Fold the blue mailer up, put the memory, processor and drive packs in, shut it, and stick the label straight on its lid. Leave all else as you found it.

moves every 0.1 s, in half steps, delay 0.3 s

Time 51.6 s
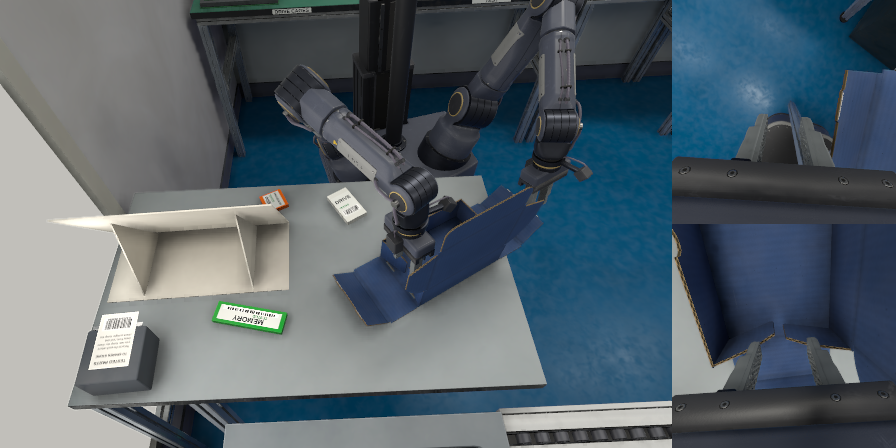C554 R531707372504600494550493414048e478638434 L619721420509599485413500450034e623629499

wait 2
L489502493498500502500
L479506486495500506500
L468500480493500513500
L460492478487500523500
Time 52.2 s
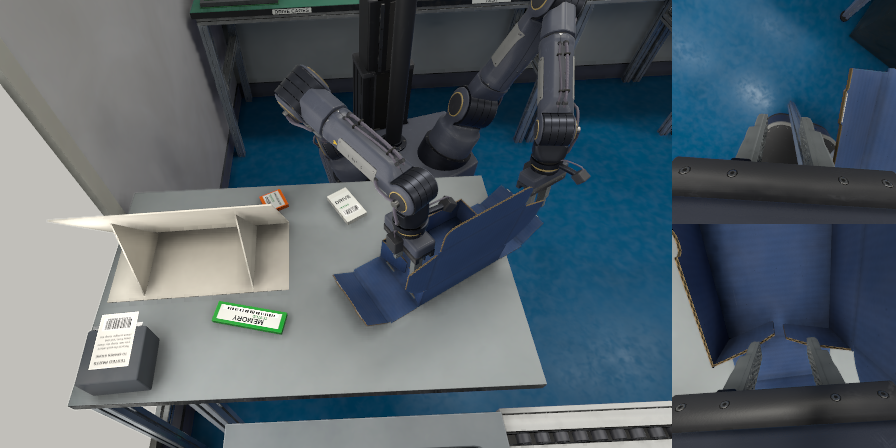C554 R531707372504600494550493414048e478638434 L618721420509599485413500450034e623629498

L454488475483500528500
L450490474483500528500
L456494477490500517500
L466494482496500504500
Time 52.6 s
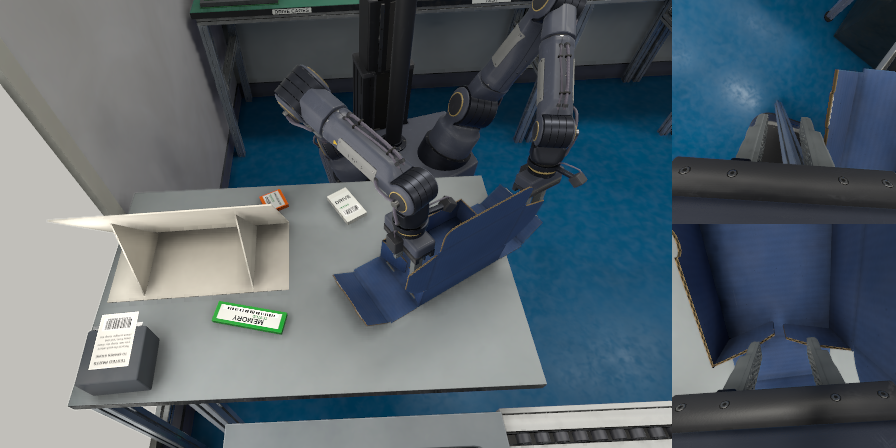C554 R531707372504600494550493414048e478638434 L612721415497598478414486450034e623629498

L473474487495500491500
L479450492494498483500
L471436487493496473500
L460434480496496467500
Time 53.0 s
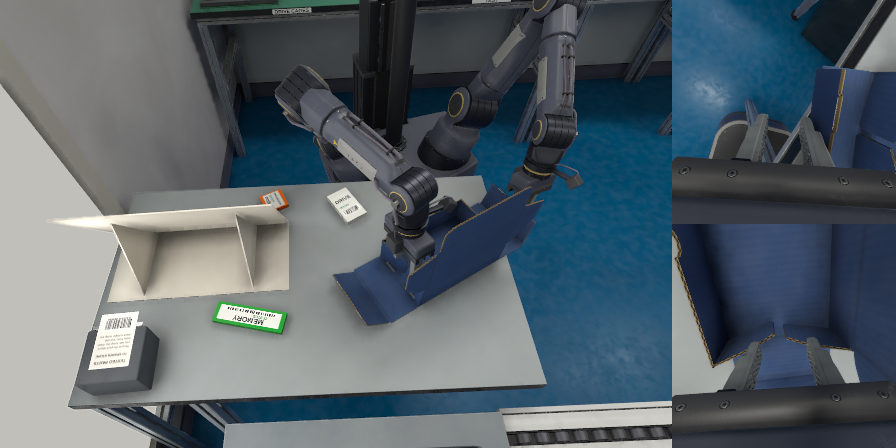C554 R531707372504600494550493413048e478638434 L604719411488595472416475452034e623629497

L450440474496498465500
L445454472496498467500
L439468469493500475500
L437482467488500485500
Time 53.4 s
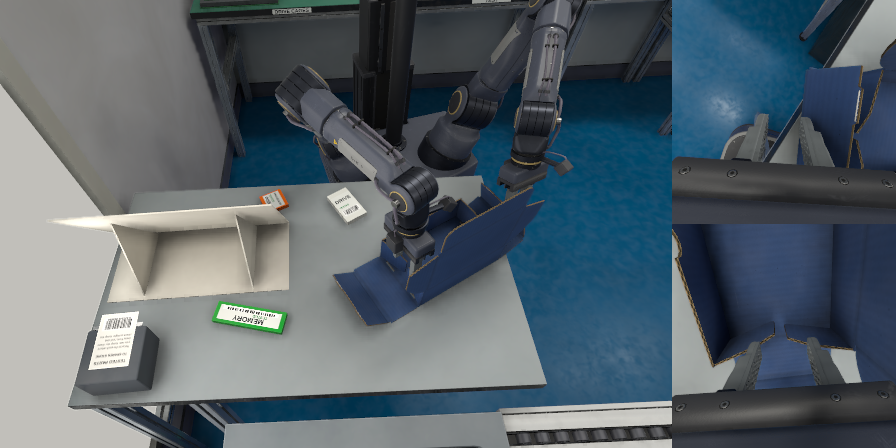C554 R531707372503600495550494414048e478638434 L598707408507595468414490450034e619628495

L439500469485500490500
L443512470485502492500
L464512482490502495500e485506470
L485508494e498504486
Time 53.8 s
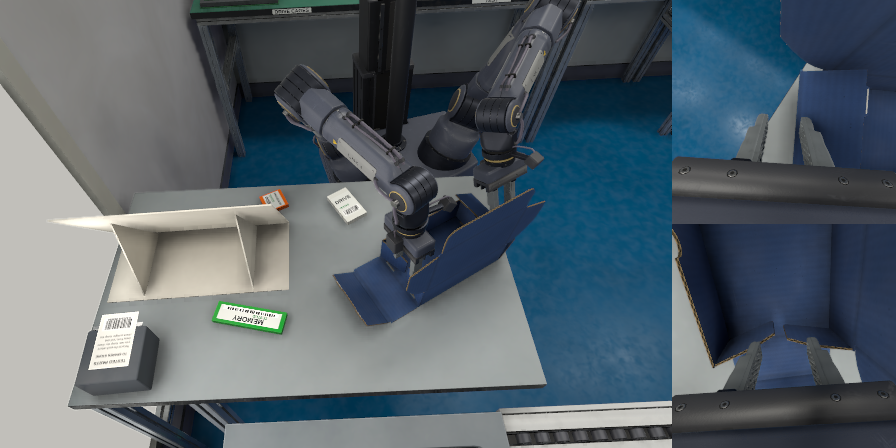C554 R531707372504600494550493414048e478638434 L586701401522590462414500450034e614628486

hold
hold
L495516489
L492528479498500498500
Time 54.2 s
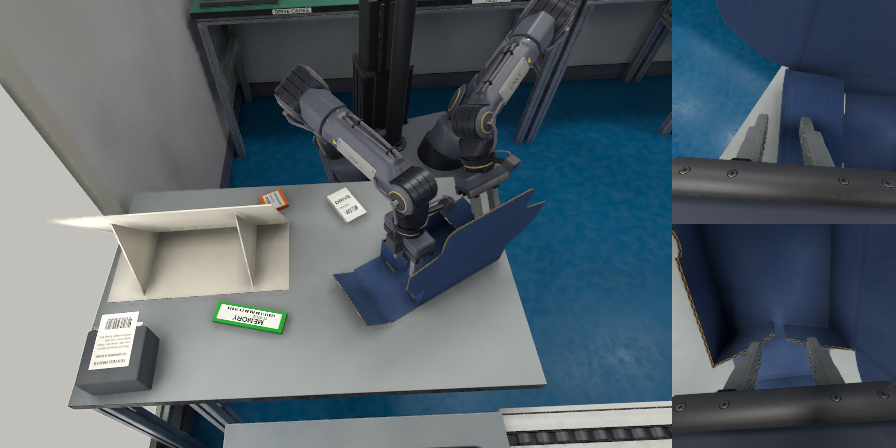C554 R531707372504600494550493414048e478638434 L580702398525586456413499450034e612629482

L499538472491498493500
R491522505504498502505 L507544473483498488500
R491518505507500507500 L513546473487500491500
R491514505511500509500 L517544478494500495492
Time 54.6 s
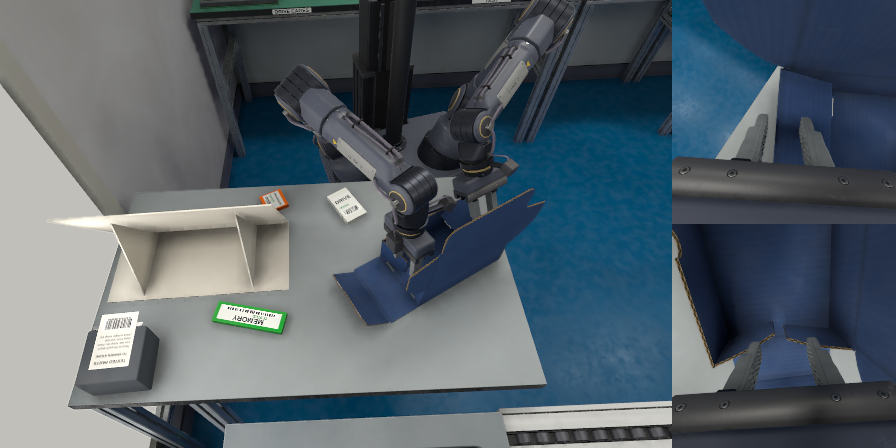C554 R531707372504600494550493413048e478638434 L579705395525586455413499450034e610630478

R493512505509500507500 L520536486
L519524496500500500475
L516514502
L508512499
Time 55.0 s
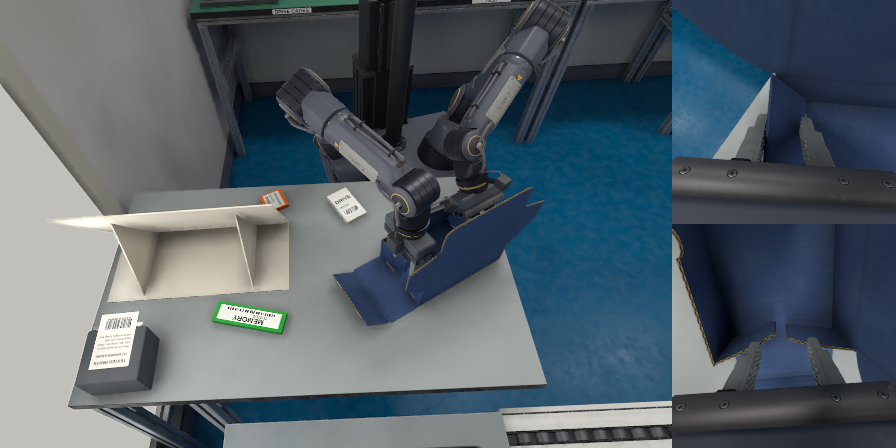C554 R531706372501600499550499413052e480640432 L581714390529581449413500450033e608631474

hold
L504512496
L502512496500500498497
L502512496
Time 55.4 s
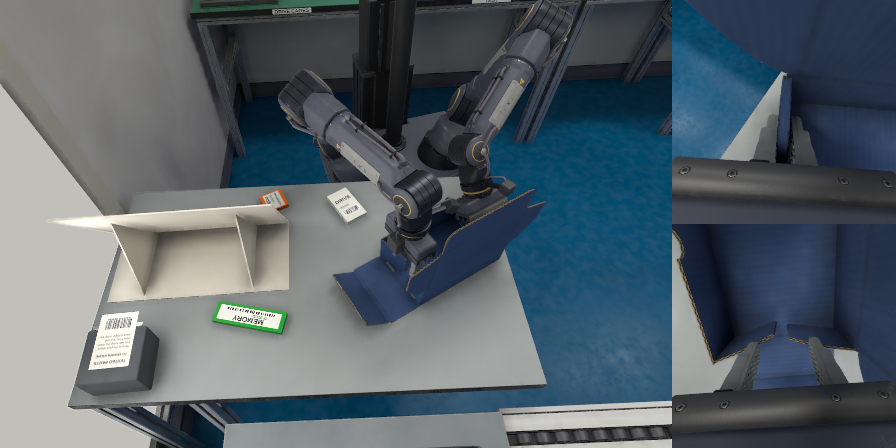C554 R531706372501600499550499413052e480640432 L583716390529581449413499450011e609631474

L502516496
L502520496
L502524498
L502526500
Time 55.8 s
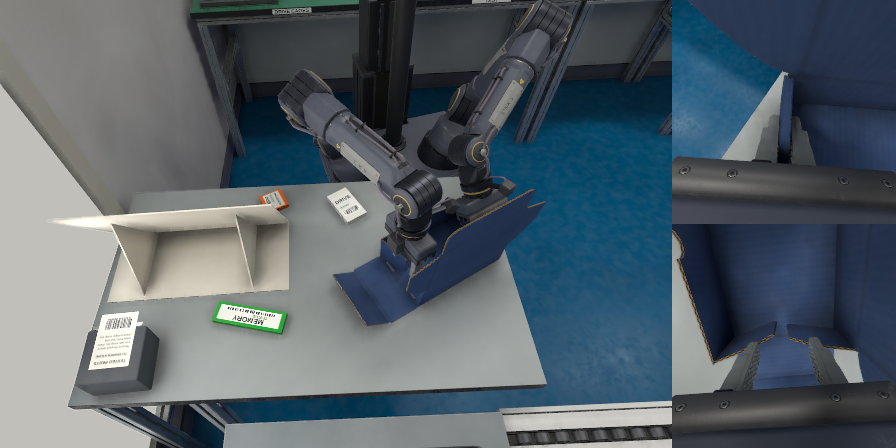C554 R531706372501600499550499413052e480640432 L584716390529581449413500450010e608631474

L504530500502500500496
L504536502502500500508
L506538503
R492512503502500502481 L508540503
